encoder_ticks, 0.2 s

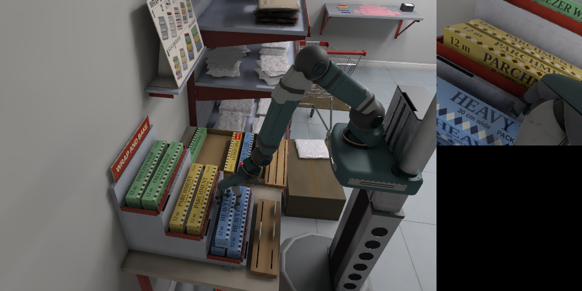R joints -25 44 122 -27 31, 522 248 965, -1 34 -94, 100 1 0, 29, tips 14 13 124, 14 69 125, 7 45 63. Torso joints 788. Base. Camera 407 986 1845, 15 -77 -62, -98 -19 -1
1764,2545,3435,1745,2399,29,14,13,124,14,69,125,7,45,63,788,0,0,2048

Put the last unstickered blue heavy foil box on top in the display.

1764,2544,3437,1745,2400,14,15,23,123,16,58,123,7,45,63,788,0,0,2048
